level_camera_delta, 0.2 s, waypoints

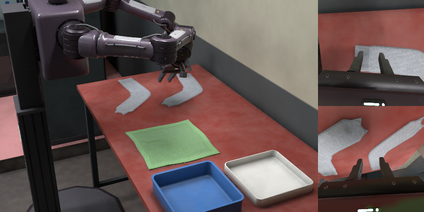R 15 768 1759, -39 83 40, -87 -18 -47, 40. L 139 832 2055, 38 92 9, 23 0 -97, 37. Base. Camera 1693, -1 46 89, 100 2 0

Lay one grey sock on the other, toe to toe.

R500523509489488486500 L500500500 B500500500
